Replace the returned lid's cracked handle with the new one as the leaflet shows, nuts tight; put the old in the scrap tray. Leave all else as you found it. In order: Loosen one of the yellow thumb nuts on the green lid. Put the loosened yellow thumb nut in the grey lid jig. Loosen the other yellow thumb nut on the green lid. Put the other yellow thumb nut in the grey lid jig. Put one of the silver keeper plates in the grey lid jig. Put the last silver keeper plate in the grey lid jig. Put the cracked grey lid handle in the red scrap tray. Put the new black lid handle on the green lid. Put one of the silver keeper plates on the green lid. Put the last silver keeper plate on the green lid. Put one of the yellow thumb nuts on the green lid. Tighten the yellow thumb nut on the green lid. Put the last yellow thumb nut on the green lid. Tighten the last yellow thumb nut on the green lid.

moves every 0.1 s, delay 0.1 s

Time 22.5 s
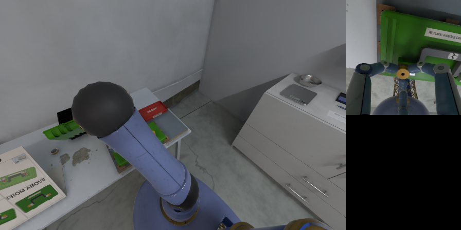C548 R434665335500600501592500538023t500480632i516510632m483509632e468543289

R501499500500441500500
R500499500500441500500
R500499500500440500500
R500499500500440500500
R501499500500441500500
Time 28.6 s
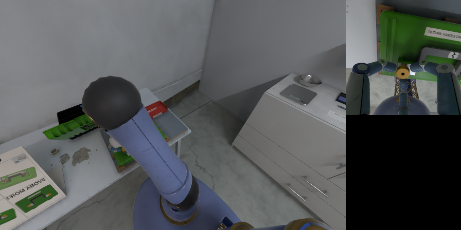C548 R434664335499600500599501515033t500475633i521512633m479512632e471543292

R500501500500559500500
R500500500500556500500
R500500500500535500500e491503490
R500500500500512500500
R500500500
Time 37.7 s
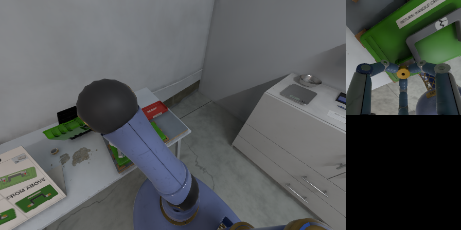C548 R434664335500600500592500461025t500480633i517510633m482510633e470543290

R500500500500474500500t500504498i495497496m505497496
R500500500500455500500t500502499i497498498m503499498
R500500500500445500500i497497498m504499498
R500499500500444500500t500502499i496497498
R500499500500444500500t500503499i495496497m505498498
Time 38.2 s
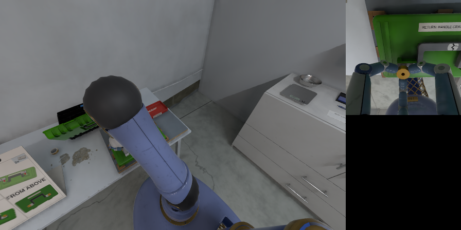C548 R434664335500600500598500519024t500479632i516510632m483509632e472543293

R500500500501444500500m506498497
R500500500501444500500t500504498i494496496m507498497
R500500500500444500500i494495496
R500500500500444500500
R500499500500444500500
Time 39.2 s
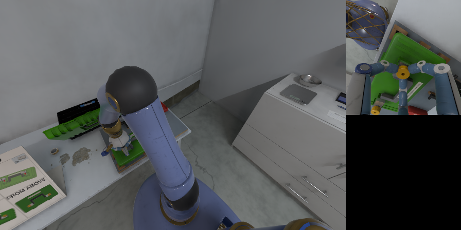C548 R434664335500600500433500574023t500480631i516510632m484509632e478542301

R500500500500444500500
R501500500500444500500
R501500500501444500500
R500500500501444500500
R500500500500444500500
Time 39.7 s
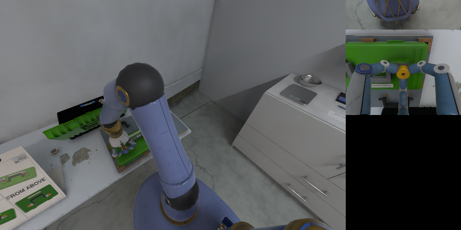C548 R434664335500600500402500479022t500480631i516510632m483509632e482543305

R500500500500444500500
R500500500500444500500
R500500501500444500500e510503513
R500500501501444500500
R500500500501444500500
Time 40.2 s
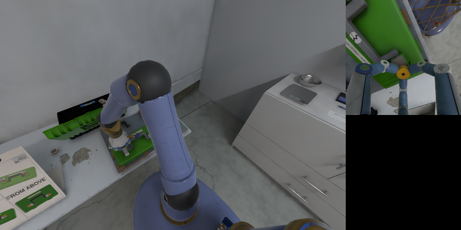C548 R434664335501600500470500405022t500480631i516510632m483509632e486544310

R500500500500444500500
R500500500500444500500
R500499500500444501500
R500497500500444500500
R501494500500448500500e520511523
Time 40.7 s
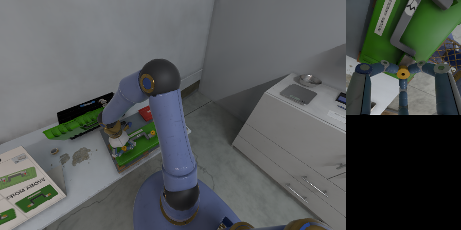C548 R434664335500600500568500427022t500480631i516510632m484509632e491546317

R500495500500468500500e518510520
R500498501500489501500e508505509
Rt500503499i495496497m505498497
R500500500500500500500t500502500i496497498m504498498
R501498501500502500500t500502499
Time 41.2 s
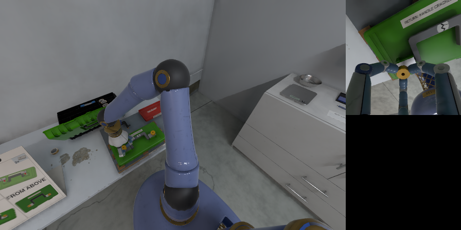C548 R434663335500600500595500469023t500480632i516510632m484509632e497549323

R504491504500512500500e508499499
R508485509500524500500e512496494
R514487518499537500500
R520493525499548500500t500503498i494497496m505498497
R523498529499553500500t500504498i493497496m506498497
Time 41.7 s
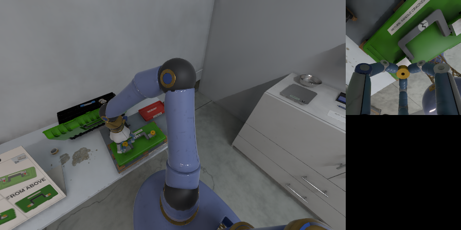C548 R437658339500600500579500439023t500479632i517509632m484509632e501547321

R524500529499554500500
R524501529500554500500m506497496
R524501529500553499500
R524501529500553499500
R523501530500553500500
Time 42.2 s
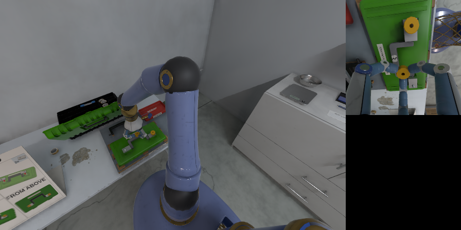C548 R450658354499600500491500400023t500480632i516510632m484509631e502545316

R524501529500553500500
R524501529499554500500
R523502530499554500500
R523502530500553499500
R523502529500553499500
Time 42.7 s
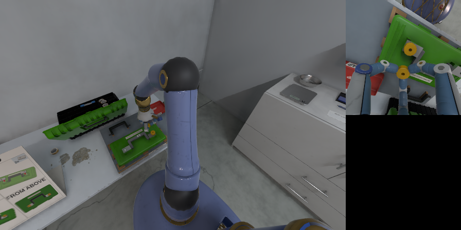C548 R463658370499600499411498455022t500480632i516510632m484509631e502546318

R523502529500554500500
R523503530500554500500
R522505530500554500500
R521510528500553500500
R518516525500553500500
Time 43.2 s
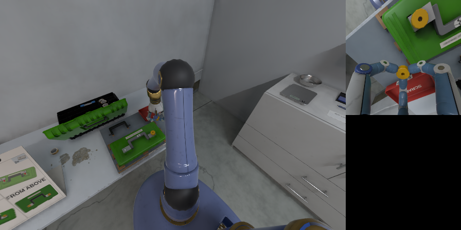C548 R476660386499600500415499552022t500480632i516510632m484509631e500550325

R513524518500552500500
R508529511500548500500
R504528505500533500500
R501523501500516500500t500504498i493496496m506498498
R500516499501506500500
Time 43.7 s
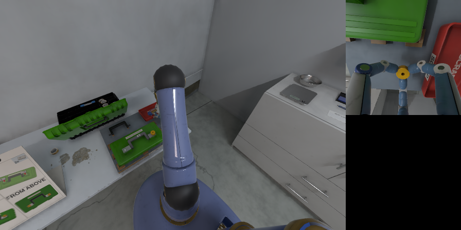C548 R482673395499600499485500599022t500480632i516510632m484509631e495558334

R500511499
R500505500
Rt500502499i496498498m504499498
Rt500503499i495497497m504498498
Rt500503498i494497496m505498497
Rt500503499i495497498m504498498
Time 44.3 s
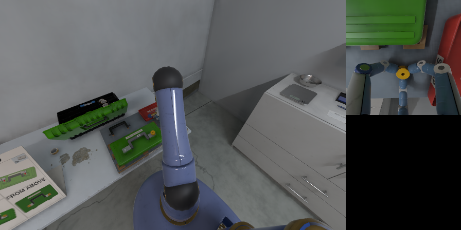C548 R482678395499600500490499600023t500480631i516510632m484509632e494560336

R500501500499498500500t500501499i498499499m502499499
Rt500499500i501500500m499500500
R500500500500498500500t500498500i501501500m499501500
Rt500498500i502501500m498501500
R500499500t500498500i502501500m498502500
R500497500t500497500i503502500m497502500
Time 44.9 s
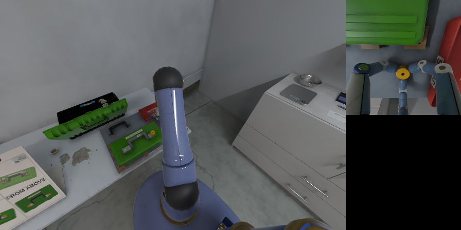C548 R482678395499600500488500599026t500478631i518511632m482510632e494560336

R500490500t500498500
R500484500500504500500t500499501m498502501
R500477500500522500500i501500500
R500473499499541500500
R499471497499549500500i501500500
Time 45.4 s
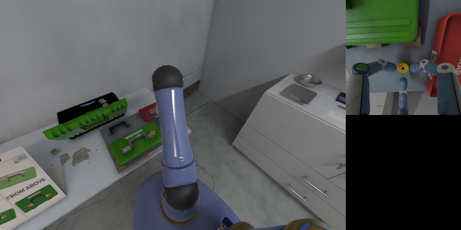C548 R482671394499600500502500600033t500475632i521512632m479512632e493557332

R498472495499551500500
R496476489499552500500
R494481482499552500500
R492488477499552500500
R490494474499551499500
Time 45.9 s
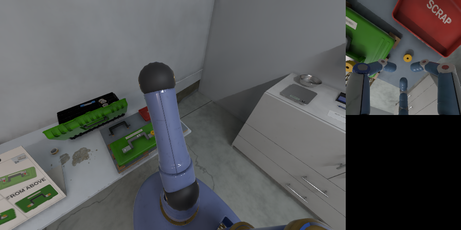C548 R480658390499600500583501556033t500475632i522512632m479513633e487550322

R490499473499551499500
R490501473499552500500
R491501473499552500500e494492481
R490501473499552500500
R490502472499551500500
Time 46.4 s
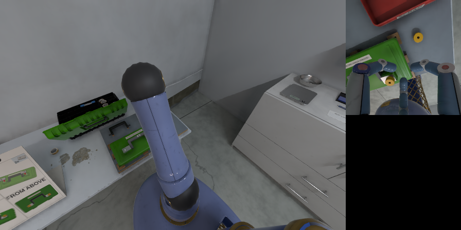C548 R475657375500600500593500464033t500475632i522512632m479513633e481545310

R490502472499551500500
R491501475499547500500
R493500479499540499500
R496500488499524499500
R498500496500508500500
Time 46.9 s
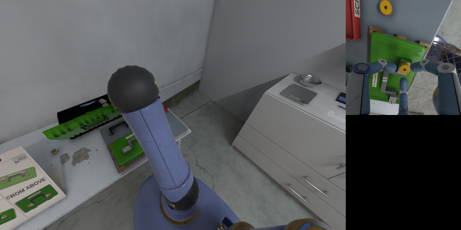C548 R470657362500600500531500405033t500475632i522512632m479513633e478542300

R500500500500501500500
hold
R500501500
R500507500e490504502
R499513499e484507504
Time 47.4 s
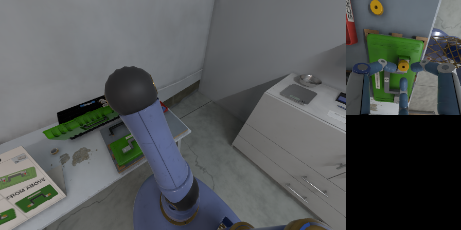C548 R470658361500600500523500403033t500475632i522512632m479513633e478542299

R499516499e482509505
R500515500e484509505
R500509500500500500500
R500503500
hold
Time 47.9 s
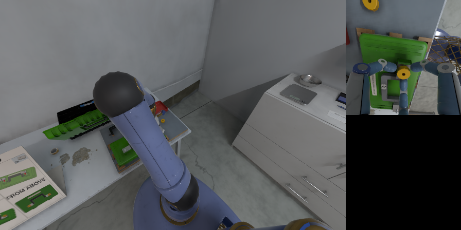C548 R470665360500600500524499403033t500475632i522512632m479513633e470546301

hold
R500500500500499500500t500503500i498499500m502498500
R500500500500498500500t500505500i496498500m504497500
R500500500500497500500m504497500
R500500500500497500500t500504500i496498500m505497500
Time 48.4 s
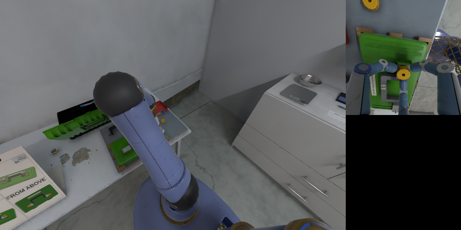C548 R470665360500600500525499403029t500478632i520512632m480511633e470546302

R500500500500498500500t500503500i496498500m500500499
R500499500500498500500t500498500i498499500m500500499
R500500500500497500500t500500499i498499499m504498498
R500500500500493500500t500503497i495497496m507496496
R500500500500474500500t500502498i496498497m506497497
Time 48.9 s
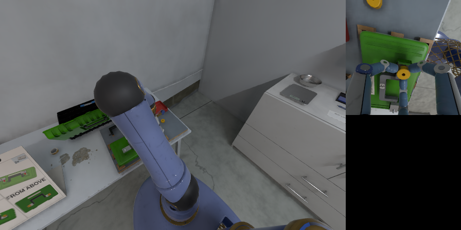C548 R470665360500600500530499405025t500479633i517510633m482510633e471546302

R500499500500453500500t500502498i496497497
R500499500500442500500t500503499i496497497m506498497
R500499500500440500500i495496497m507497497
R500499500500440500500t500504498m508497496
R500499500500441500500i494496496
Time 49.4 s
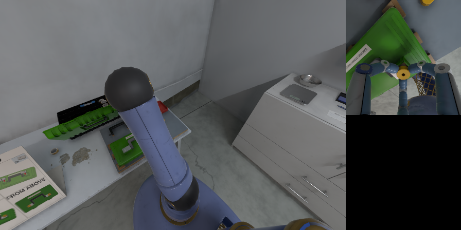C548 R470665360501600500590499457023t500480632i517510632m483509632e476544304

R500499501500441500500
R500499501500440501500
R500499500500440501500
R500499500501441500500
R500499500501441500500
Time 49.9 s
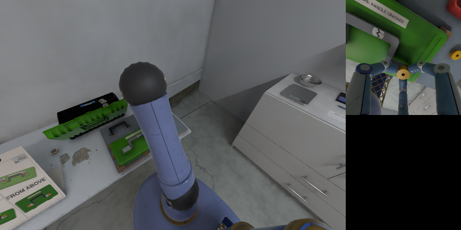C548 R470665360500600500578500563023t500480632i517510632m483509632e483543306

R500499500500440500500
R500500500500440500500
R500500500500440500500
R500499500500441500500
R500499500500441500500
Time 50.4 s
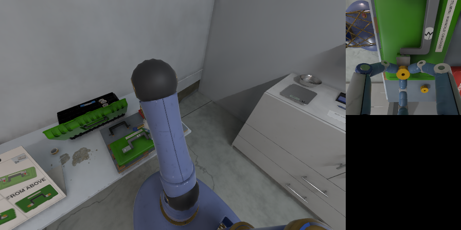C548 R470665360500600501478499597022t500480632i517510632m483509632e488542308

R500499500500440500500
R500500500501440500500
R500500500501440500500
R500499500500440499500
R500499500500441499500
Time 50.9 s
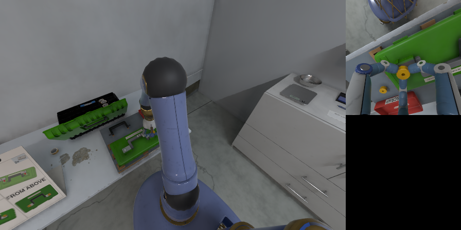C548 R469665360499600500403499522022t500480632i517510632m483509632e494542310

R500499500500441500500
R501500500500440500500
R500500500501440500500
R500499500501441500500
R500499500500441500500
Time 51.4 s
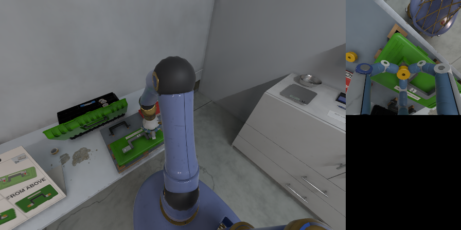C548 R469665360500600500437500422022t500480631i517510632m484509632e499543313

R500500500500440500500
R500500500500440500500
R500500500500440500500e522506511
R500500500500445500500i495496497m508498495e533511516
R501499501500466501500
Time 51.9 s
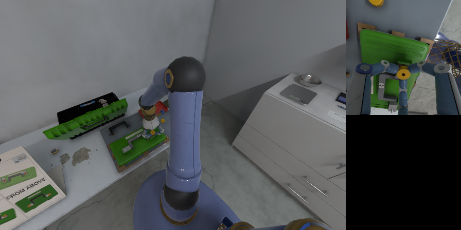C548 R469665360501600499543499410022t500480631i517510632m484509632e507545317

R500499501500488501500
hold
hold
R500500500500502500500t500502499i496497498m506497497e504501502
R500500500500503500500t500501500i498499499m502499499e505502503
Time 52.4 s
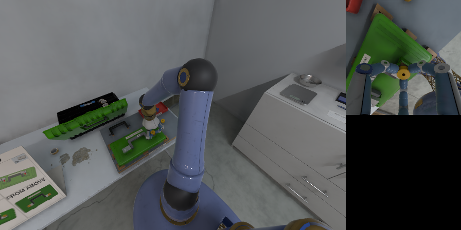C548 R469665360500600499568499427023t500481631i517510632m484510632e513547320

R501499500500505500500t500499500i500501500m499500500e504502502
R500499500500510500500t500499500i501501500m499501500e502501500
R500500500500529500500t500498500i502501500m499501500
R500500500500549500500t500498500i502501500m498501500
R500500500499558500500t500497500i502501500
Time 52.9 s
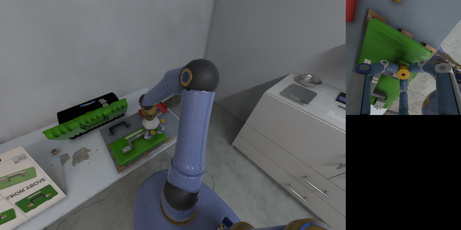C548 R469665360500600500550500413027t500479632i519510632m482511633e513547320

R500500500499559500500m498501500
R500500500500560500500i501501500m498501500
R500499500500560500500i501501500
R500499500499559500500
R500499500499559500500
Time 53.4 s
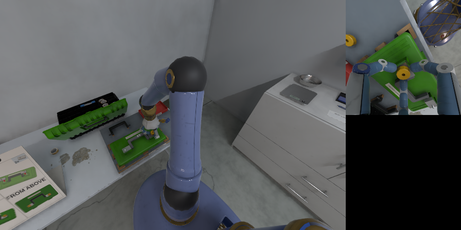C548 R470665360500600500445500417032t500476632i521512632m479512633e505544315

R500500500500560500500
R500500500500560500500t500500501
R500500500499559500500
R500500500499559500500
R500500500500559500500
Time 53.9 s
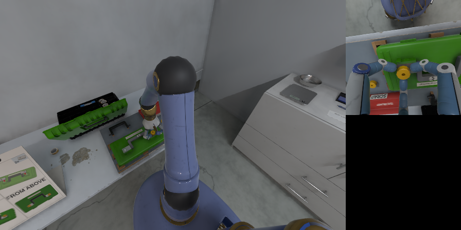C548 R470665360499600500401499513033t500476633i521512633m479512633e498543312

R500499500500560500500
R500499500500560500500
R500500500500559500500
R500500500500559500500
R500500500499560501500
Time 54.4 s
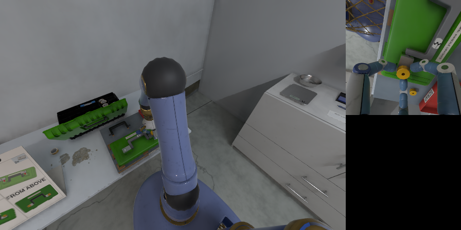C548 R470665360500600501469499595033t500476633i521512633m479512633e492542310

R500500500500560501500
R500500500500559500500
R500499500500559500500
R500499500500560500500
R500500500500560500500
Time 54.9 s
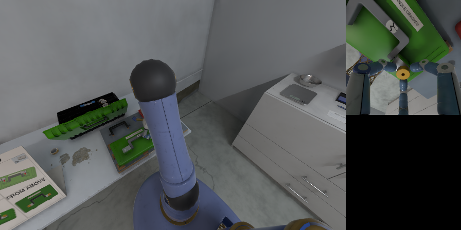C548 R470664360500600500572499570033t500476633i521512633m479512633e487542307

R500500500499559500500
R500500500500559500500
R500500500500559500500
R500500500500560500500e492501497
R500500500500560500500
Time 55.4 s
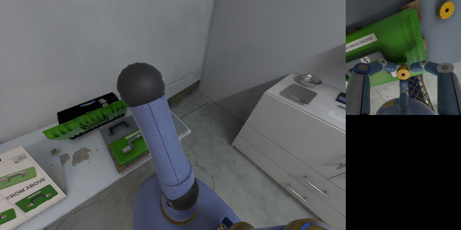C548 R470664360500600500594500466033t500476633i521512633m479512633e481543305

R500499500500559500500
R500500500500555500500e483504494
R500500500500535500500
hold
hold
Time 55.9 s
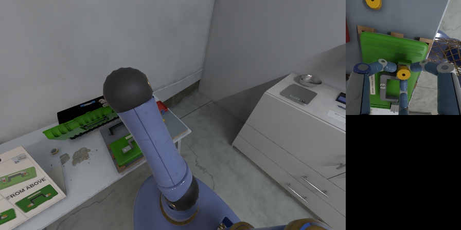C548 R470664360500600500525500403033t500476633i521512633m479512633e475544303

R500500500500500500500
hold
Rt500503500i498499500m502498500
R500499500500498500500t500505500i496498500m504497500e497501499
R500499500500497500500t500505500m504497500e495501498
R501500500500497500500t500504500i496498500m504498500e495501498
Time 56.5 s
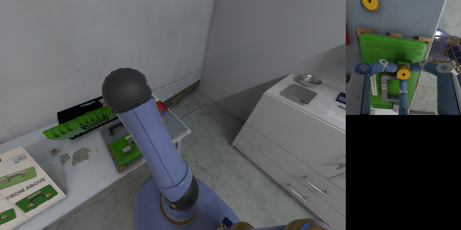C548 R470664360500600500524500403029t500478633i520511633m481511633e474545303

R501500500500498500500t500499500i496497500m500500499e496501499
R500500500500497500500t500500498i498499498m503499498
R500500500500491500500t500503497i496498497m506497496
R500500500500472500500
R500500500500452500500
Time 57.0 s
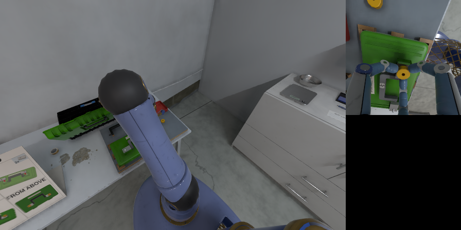C548 R470664360500600500532500405024t500480632i517510632m482510632e473545302

R500499500500442500500i496497498
R500499500500440500500i496496497m506497497
R500499500501441500500t500504498i495496497m507497497
R500499500501441500500m507497496
R500499500500440500500
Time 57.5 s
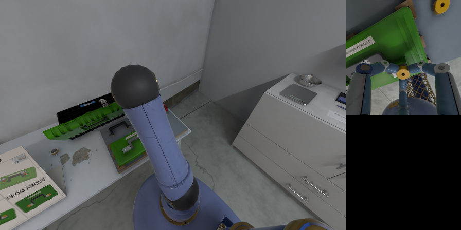C548 R470665360501600500597499478023t500480632i517510632m483509632e479543305

R500500500500440500500i494496496
R500499500500441500500
R500499500500440500500
R500500500500440500500
R500499500500441500500
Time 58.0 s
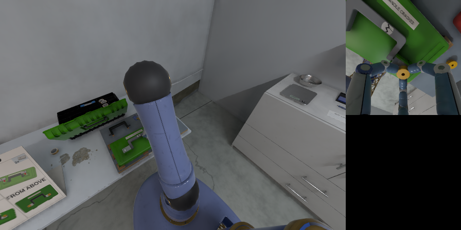C548 R470665360500600500562499578023t500480632i517509632m483509632e485543307

R501499500500441500500
R501500500500440500500
R500500500500440500500
R500499500500440500500
R500499500501440500500
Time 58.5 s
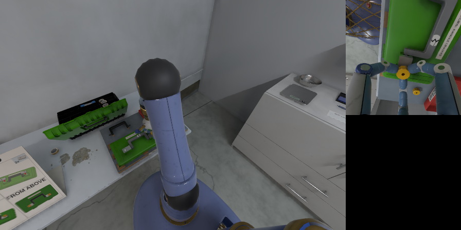C548 R470665360500600500457500590023t500480632i517509632m483509632e490542309

R500500500501440500500
R501500500500441500500
R501499500500441500500
R500499501500441500500
R500500501500440500500
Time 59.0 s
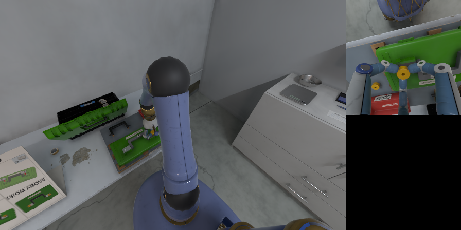C548 R470665360499600500400499501023t500481632i517510632m483509632e496542311

R500500501501440500500
R500499500501440500500
R500499500500440500500
R501500500500441500500e516504508
R500500500501441500500
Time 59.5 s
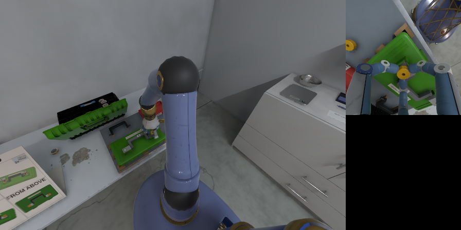C548 R469665360500600499456499410023t500481632i517510632m483509632e501543314

R500500500501440500500
R500500500500440500500e521507510
R501500500500445500500e531512515
R501499501500466500500
R500499501500488500500
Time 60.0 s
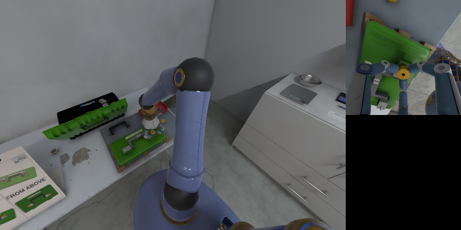C548 R470664360501600499560499420022t500481632i516509632m483509632e513547319

R500500500500498500500
hold
Rt500503499i496496498m505497498e503501501
R500499500500502500500t500501499i499499499m502499499
R500500500500503500500t500499500i500501500m500501500e505502502
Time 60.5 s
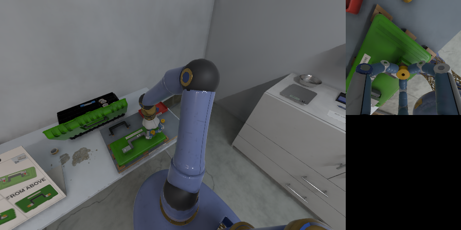C548 R470664360501600500569499427023t500480632i516509632m483509632e515548320

R500500500500505500500t500499500i501501500m499501500e505502503
R500500501500510500500t500498500i501501500m498501500e503501502
R500500500500528500500t500497500i502501500m498501500
R500500500500546500500m498501500
R499500500500554501500m498501500
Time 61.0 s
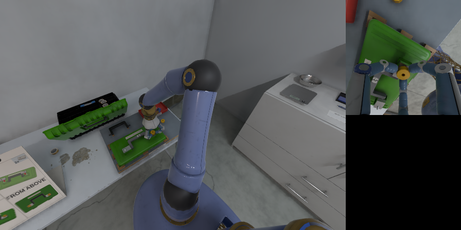C548 R470664360501600500550499414028t500478632i518511632m480511633e515548320

R500500500499556501500i502501500
R500499500499556500500
R500499500500556500500t500499500
R500499500500556500500
R500500500499556500500
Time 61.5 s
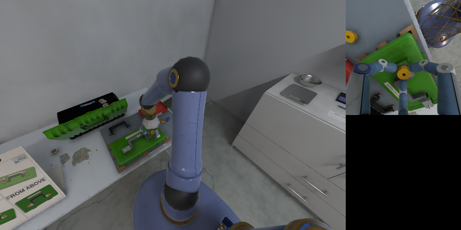C548 R470664360500600500451500413032t500476632i520512632m479512633e507545316

R500500500499556500500
R500500500500556500500
R500499500500556500500
R500499500499556500500
R500500500499556500500
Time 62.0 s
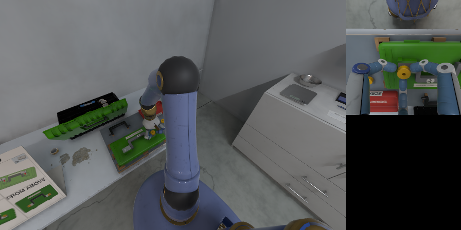C548 R470664360499600500400499500033t500476632i521512632m478512633e500543313

R500500500500556500500
R500500500500556500500
R500500500499556500500
R500500500499556500500
R500499500500556500500
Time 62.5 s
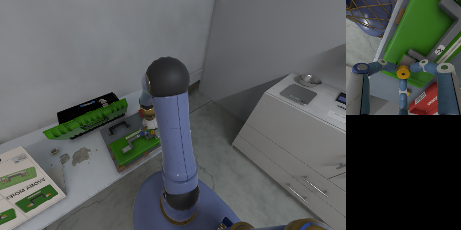C548 R470664360500600500451500587033t500476632i521512632m478512633e494542310

R500499500500556500500
R500500500500556500500
R500500500500556500500
R500500499500556500500
R500500499500556500500
